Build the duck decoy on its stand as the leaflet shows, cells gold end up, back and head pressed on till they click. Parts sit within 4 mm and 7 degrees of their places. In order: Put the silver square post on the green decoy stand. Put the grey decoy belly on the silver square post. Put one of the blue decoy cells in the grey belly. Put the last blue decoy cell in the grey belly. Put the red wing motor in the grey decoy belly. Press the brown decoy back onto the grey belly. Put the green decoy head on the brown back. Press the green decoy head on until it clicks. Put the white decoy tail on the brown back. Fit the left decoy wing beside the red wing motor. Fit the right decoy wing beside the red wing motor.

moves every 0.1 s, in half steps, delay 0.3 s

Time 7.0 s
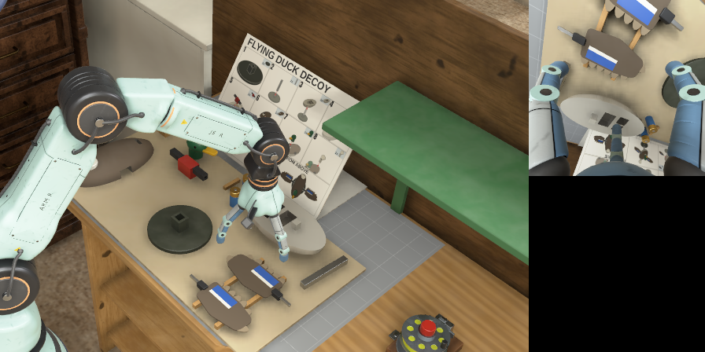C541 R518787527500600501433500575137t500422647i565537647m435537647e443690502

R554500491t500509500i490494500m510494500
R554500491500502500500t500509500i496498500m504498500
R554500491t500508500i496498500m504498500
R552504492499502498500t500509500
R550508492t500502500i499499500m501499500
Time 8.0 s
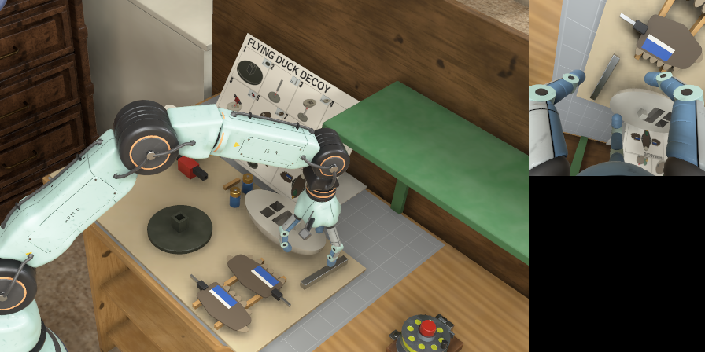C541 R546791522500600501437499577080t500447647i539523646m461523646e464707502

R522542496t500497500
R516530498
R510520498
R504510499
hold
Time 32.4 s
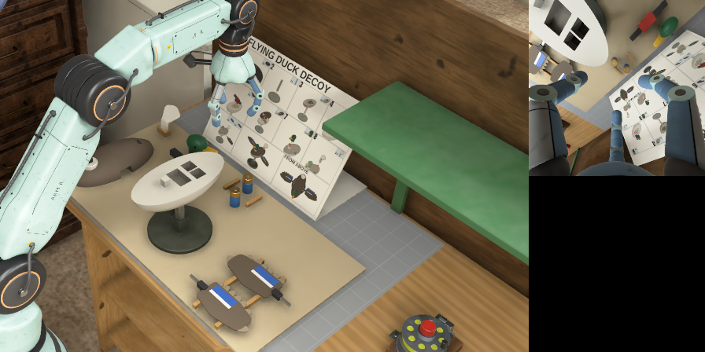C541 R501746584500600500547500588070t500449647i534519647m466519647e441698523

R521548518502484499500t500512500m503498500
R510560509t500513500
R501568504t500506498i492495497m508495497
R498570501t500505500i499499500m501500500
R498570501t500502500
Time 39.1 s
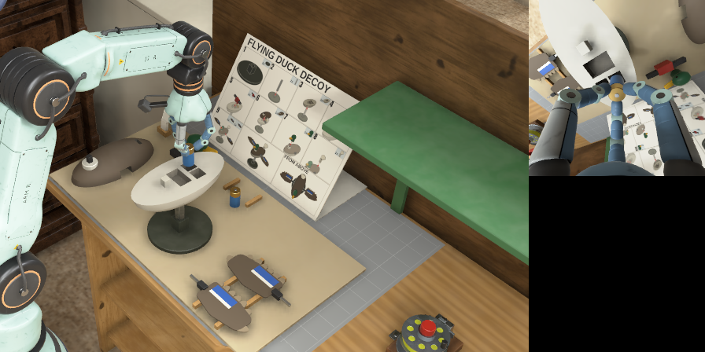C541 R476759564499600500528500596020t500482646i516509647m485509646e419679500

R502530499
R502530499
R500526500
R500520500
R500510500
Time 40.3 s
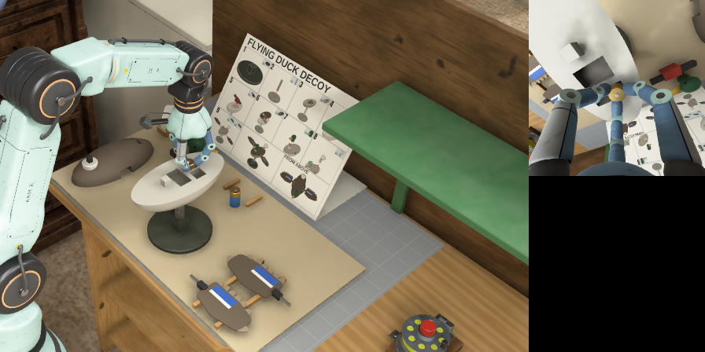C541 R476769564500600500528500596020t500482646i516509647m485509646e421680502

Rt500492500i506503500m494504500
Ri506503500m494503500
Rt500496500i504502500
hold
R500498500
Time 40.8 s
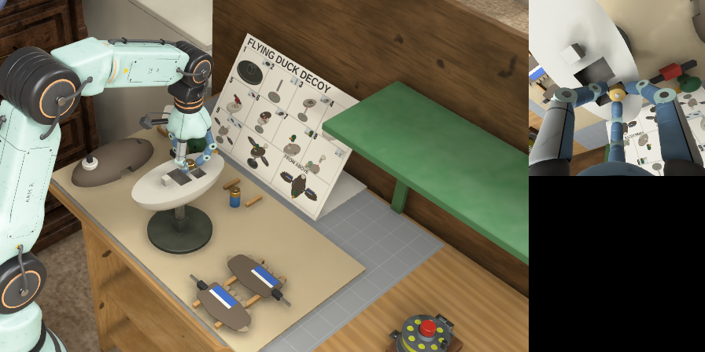C541 R476769563500600500528500596034t500474647i522513647m479512646e421680502

R500492500
R500482500
R500470500
R500466500
R500472500
R500482500
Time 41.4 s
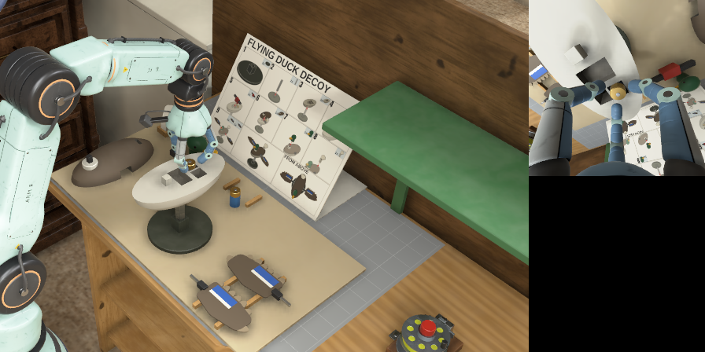C541 R476766564500600500528500596038t500473647i524513647m477513646e420680501

R500492500
hold
hold
hold
R513500506500506500500t500499500m499501500
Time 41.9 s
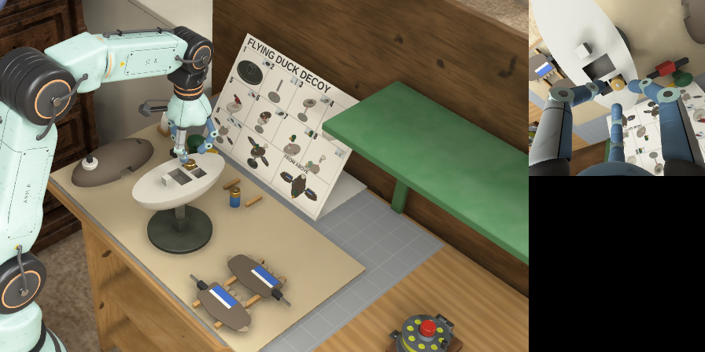C541 R476761563500600500528500596038t500473647i524513647m477513646e419679500

R527500516498510501500
R548502527496518501500
R569502537496526501500
R581500543497532503500
R587502547495534504500
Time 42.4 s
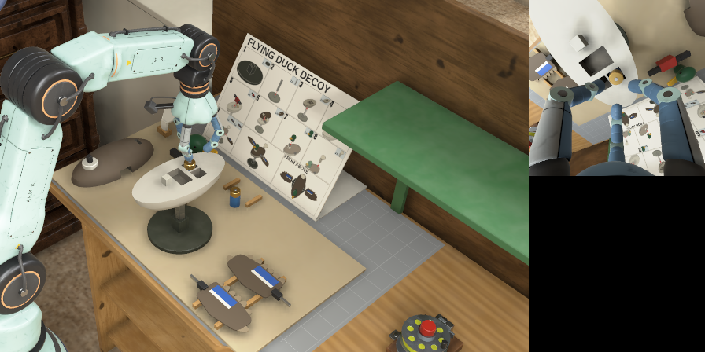C541 R482761567499600499536501593039t500472647i524513647m476514646e424682505

R587508547494532502500
R584518544496532501500
R571544538496528501500
R556572531496522501500
R530594519494516502500
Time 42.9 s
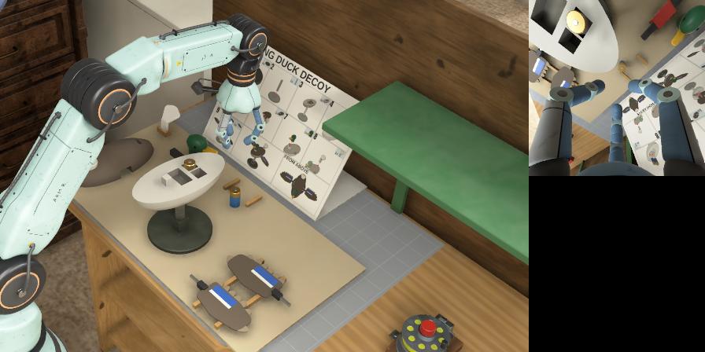C541 R505762578494600495562507578039t500472647i524513647m476514646e444700522

R505604507493510505500
R479596495489504510500
R462582484488502513500
R462558484489502510500
R473532489492500507500
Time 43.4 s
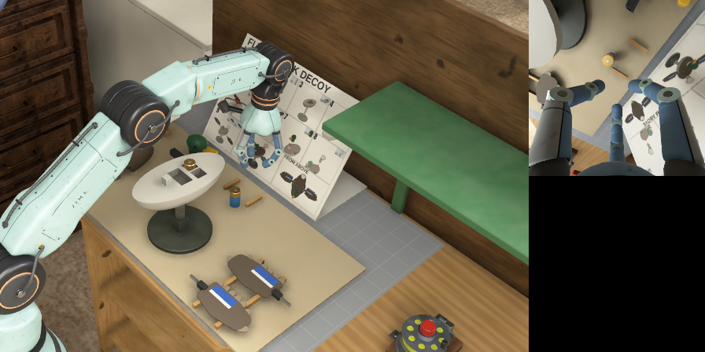C541 R510787582488599489572516568039t500472647i524513647m476514646e454715531

R488514496
R496506499
hold
hold
R499506498
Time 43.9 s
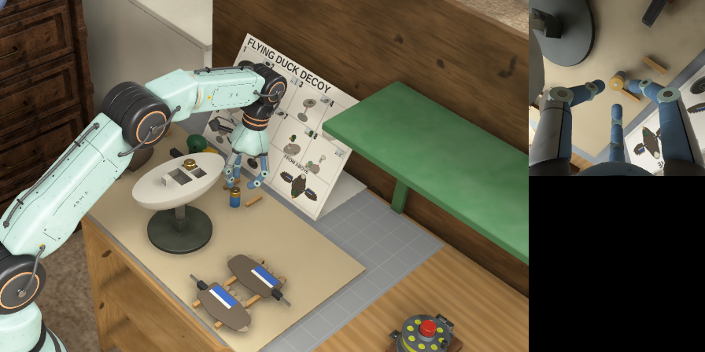C541 R504796579482597483571524566039t500472647i524513647m476514646e454716532

R497516497501500502500
R494526494
R494530494
R494524496
R497514497
R499506498
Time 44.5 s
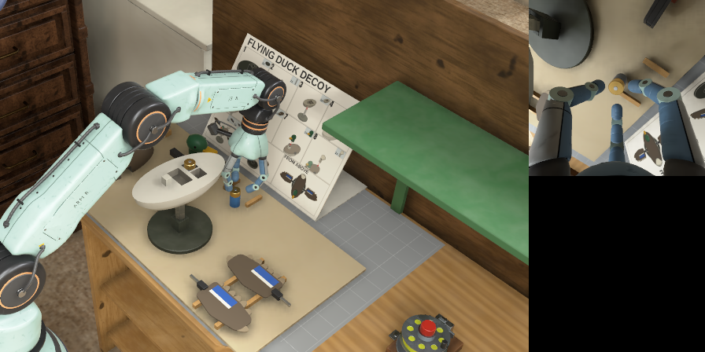C541 R503800578481597484570525567039t500472647i524513647m476514646e454716532

hold
hold
Rt500505500i495497500m504498500
hold
Rt500505500i495497500m504498500
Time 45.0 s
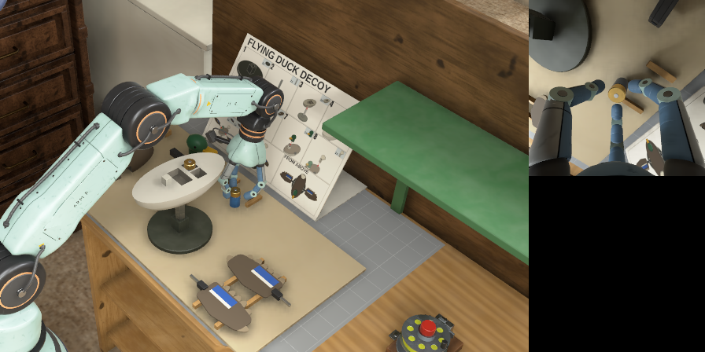C541 R503803578481597484570525567039t500472647i524513647m476514646e454716532

Rt500505500i495497500m504497500
Rt500505500i495497500m504497500
Rt500505500i495497500m504497500
Rt500499500i500500499m504498500
Rt500506497i492495495m507496496
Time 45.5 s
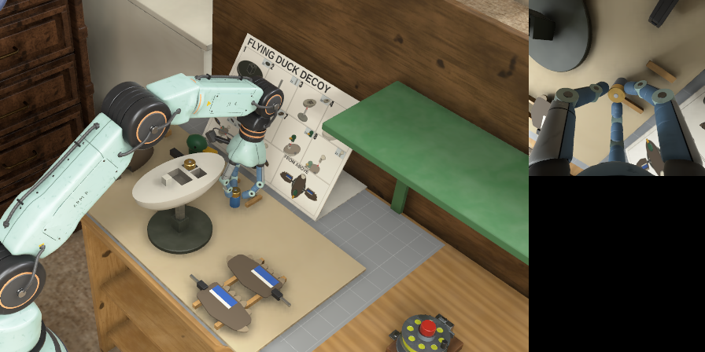C541 R503803578481597484570525567025t500480647i517510647m482511647e454716532

Rt500513494i484491491m514492492
hold
hold
hold
R503492501i485491492m514492492
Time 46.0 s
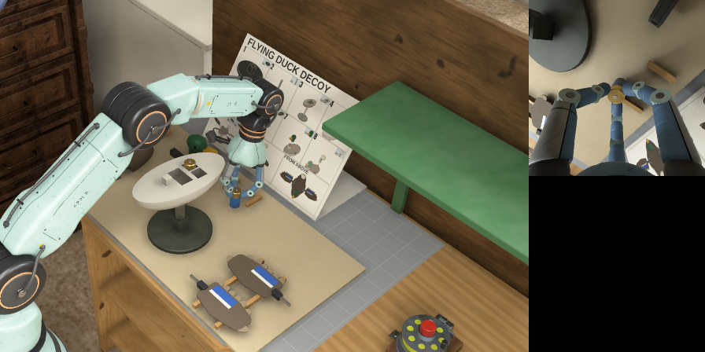C541 R503803578481597484570525567020t500482646i515509646m483510646e454716532

R508480504502500499500t500512494
R522462509505500496500m515491492
R540444515507500491500t500513494i484490491
R554428519510502488500t500514493i482489489m517490490
R556416518512504487500t500515493i480488488m519489489
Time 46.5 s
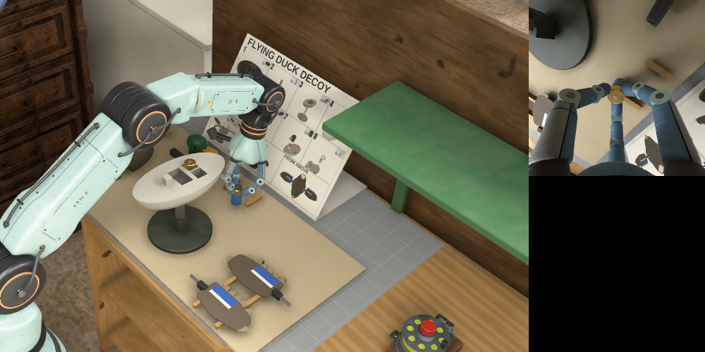C541 R505798579483597485571523567020t500482646i515509646m483510646e454715531

R532406507508508493500
R504398492505510496500
R478394480502514499500
R459396470499518503500
R448420461496522506500
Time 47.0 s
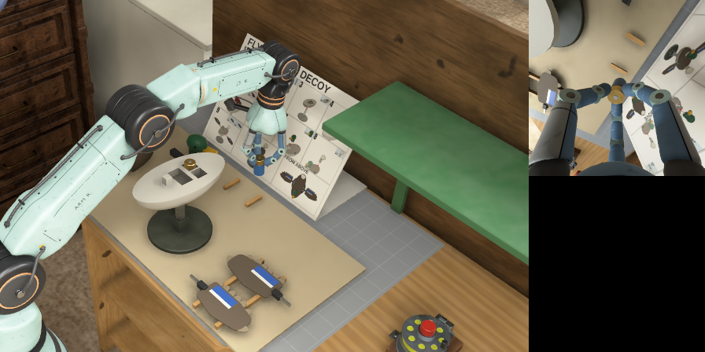C541 R515775581490599494576511564020t500482646i514508646m484510646e455714529

R439446456494526506500
R428474449494532506500
R420498444495534508500
R423510445493532509500
R431512450493530509500
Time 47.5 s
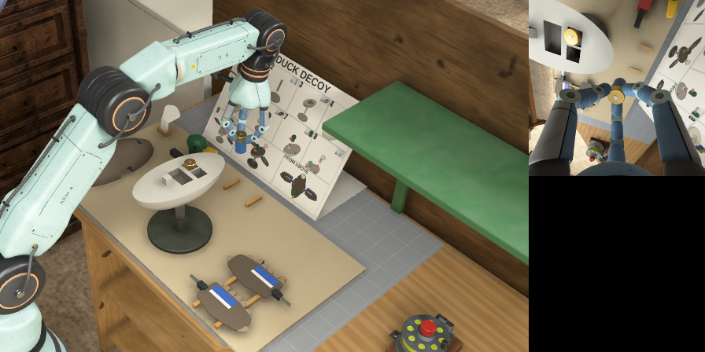C541 R499756571485599494588516545020t500482646i514508646m484510646e443696518

R448510463496522506500
R468506477497514503500
R486502490
hold
R500500500
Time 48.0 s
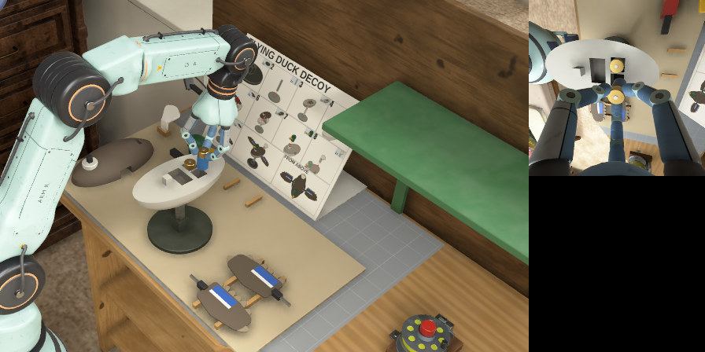C541 R483758559478597494595523522020t500482646i514508646m483510646e431686508

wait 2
R501504502497500499500i482488489
R499508503497500497500
R499512503
R499516503499500498500
R500520500
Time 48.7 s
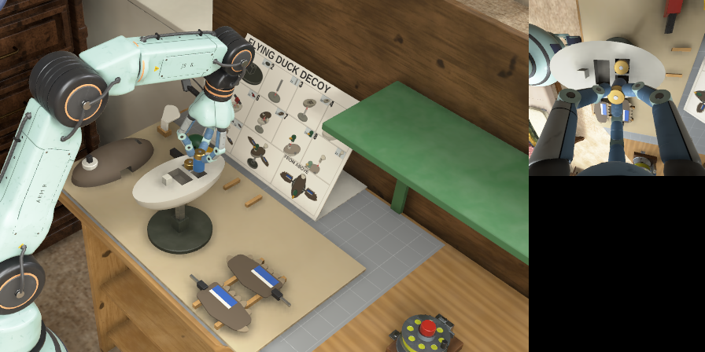C541 R482759559478597493595523521020t500482646i515508646m484510646e431686508

R499522498
R499526498
R498528501
R498524501
R500518500
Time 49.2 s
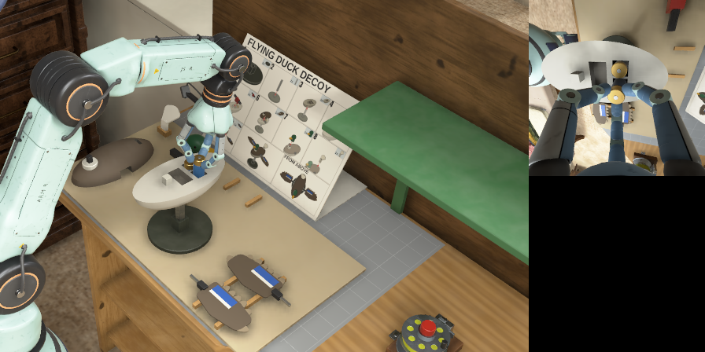C541 R482764559479598492595522521020t500482646i515508646m484510646e431686509

R499510498
hold
Rm519488488
hold
Rt500512495i486491493m515491492
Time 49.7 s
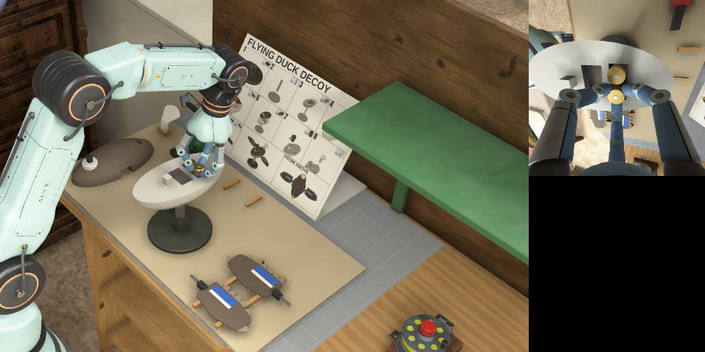C541 R482770559479598492595522521020t500482646i515508646m484510646e432686509

Rt500504499i495497498m505497498
Rt500499500i501501500m499501500
Rt500497500i502502500m497502500
Rt500495499i504502499m496502499
Rt500493500i508504500m494503500
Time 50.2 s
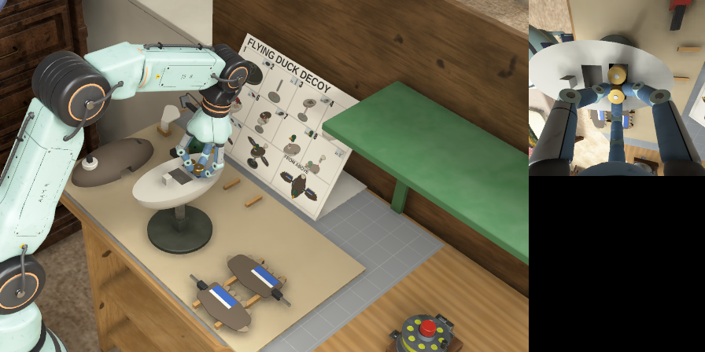C541 R482770559479598492595522521021t500481647i515509647m483510646e431686509

Rt500495500i506503500
Rm498501501
hold
R502496499
R503488501
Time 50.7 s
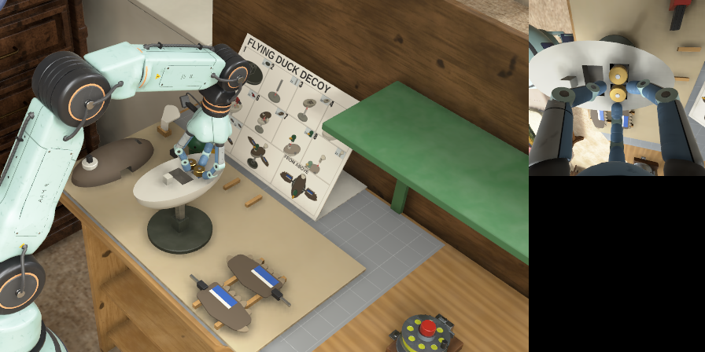C541 R482769559479598492595522521037t500474646i523513647m477513646e431686509

R505476502
R508468504
R508468504
R505476502
R503488501
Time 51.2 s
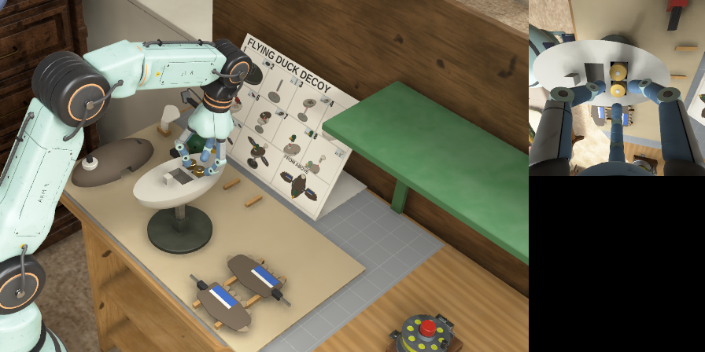C541 R483765560480598492595522521037t500473646i523513647m477513647e432686509

R500496500
hold
hold
R496500512501504496500t500488500i510506500m489506500
R491500529499510492500t500487500i512507500m488507500
R485500552500518487500
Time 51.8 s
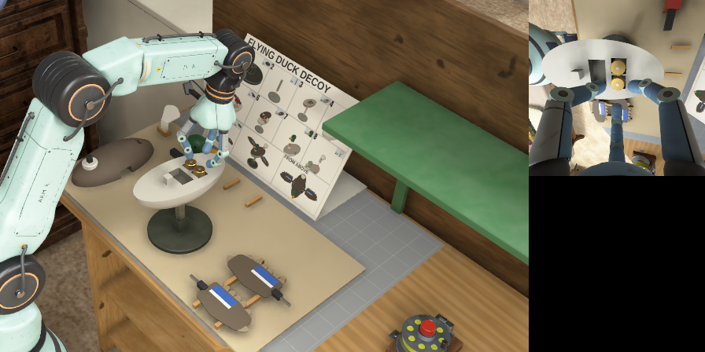C541 R483761560479598492595522521037t500473646i523513647m477513647e432686509

R480500573500526483500
R473500589503530480500
R471500596506532476500t500499500
R471504596510532480500
R473512591513530483500
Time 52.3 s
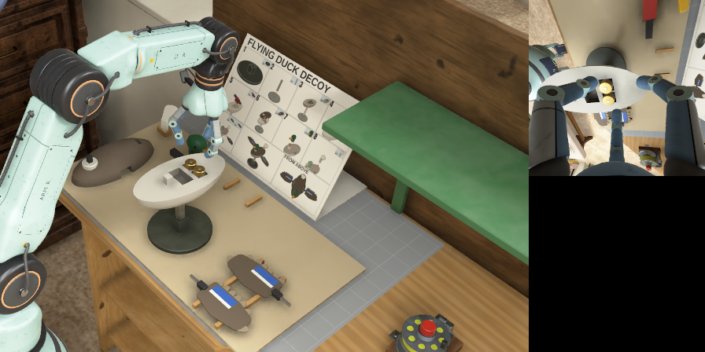C541 R479761576491599495600509503064t500461646i535520647m465520647e429687514

R479536576514524486500
R483562559513518489500
R489588540508512493500
R491608527508508497500
R494610519506506498500
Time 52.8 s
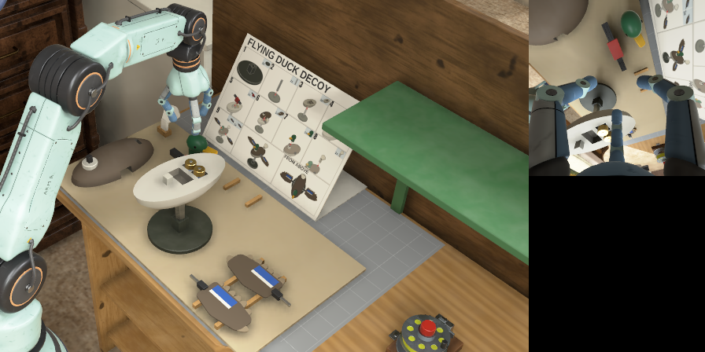C541 R474769599507600505597495478064t500460646i535520647m465520647e427691522

R495598517506506498500
R496572512
R498546507502502499500
R499520503
hold
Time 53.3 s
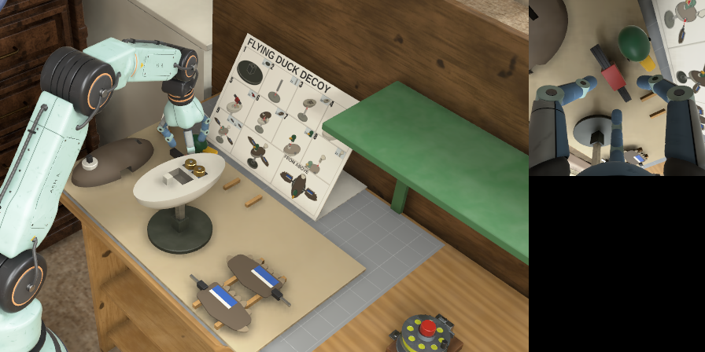C541 R472795605509599508596494471064t500460646i535520647m465520647e430697529

hold
hold
R503508501502500499500
R504518501
R504528501
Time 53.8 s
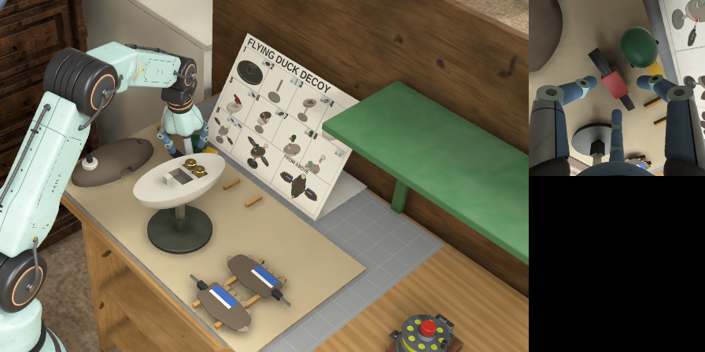C541 R472798605509599509595493471064t500460646i535520647m465520647e430697530

R503534503
R503526503
R503516501
R500506500
hold
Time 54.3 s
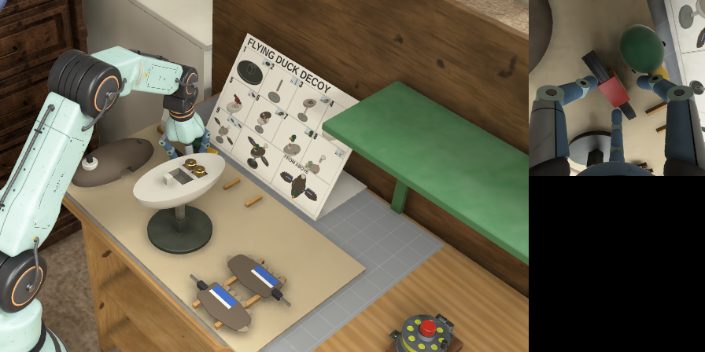C541 R473805606510599509595493471064t500460646i535520647m465520647e432700533

hold
R500500500t500505500i496498500m505497500
hold
Rt500505500i496498500
Rt500499500i496497500m501500500
Rt500498500i496497500
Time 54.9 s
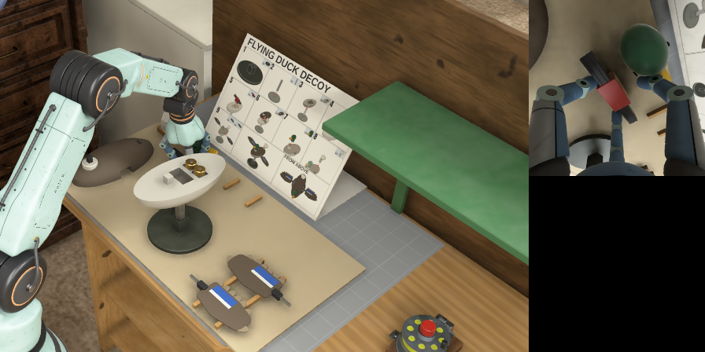C541 R473805606510599509595493471060t500462646i533519647m467519647e432700533

Ri496498500
Ri495498500
Ri495498500
Ri496497500
Ri496497500
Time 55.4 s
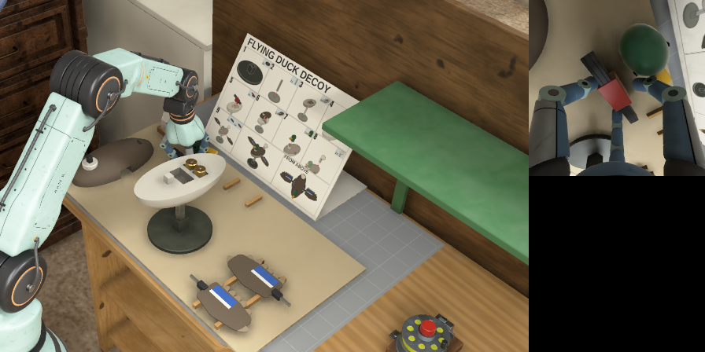C541 R473805606510599509595493471055t500462647i528516647m469519647e432700533

Ri496497500
Ri496498500
Ri495498500
Ri495498500
Ri495497500
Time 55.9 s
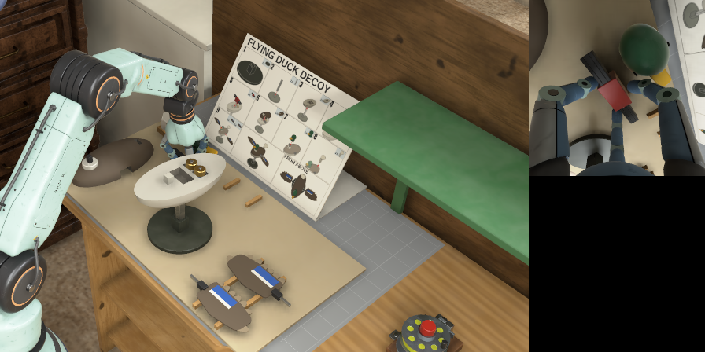C541 R473805606510599509595493471050t500462647i521512647m469519647e432700533

Ri495497500
Rt500506499i494496497m507495498
Rt500517495i482490488m521488492
Rt500526491i472484479m532482484
Rt500527489i470483477m534481482
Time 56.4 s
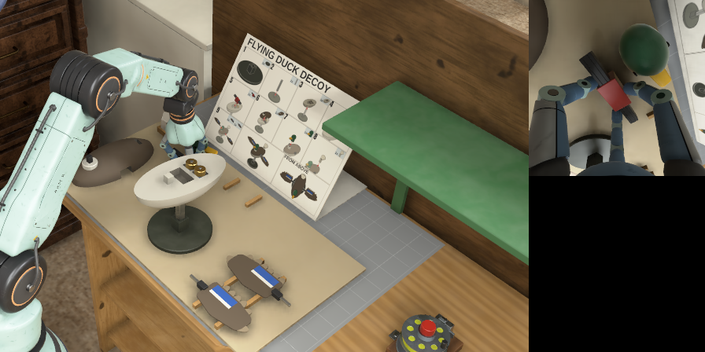C541 R473805606510599509595493471046t500461647i516509647m468518647e432700533

Ri472483478
Rt500526490m532482483
hold
hold
R500492500
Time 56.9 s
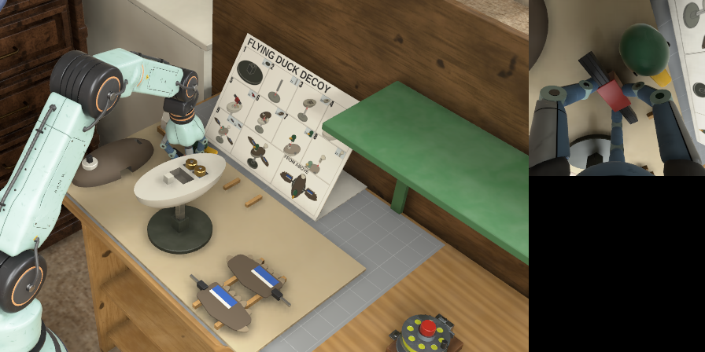C541 R473806606510599509595493471041t500465646i514508645m471517646e432700533

R499480498
R501456496
R501430491
R500408487498500501500
R501392485
R500384483
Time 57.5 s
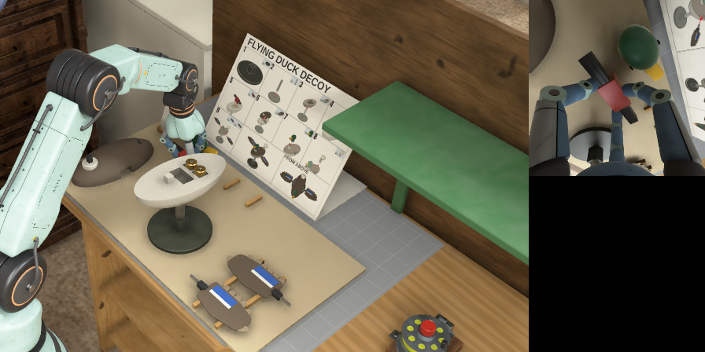C541 R473796605510599510595493471041t500465646i514508645m471517646e430697529

R500384481498500501500i472484479m532481482
R500390477
R501400468496502501500
R502426448495502504500
R504452428495502504500
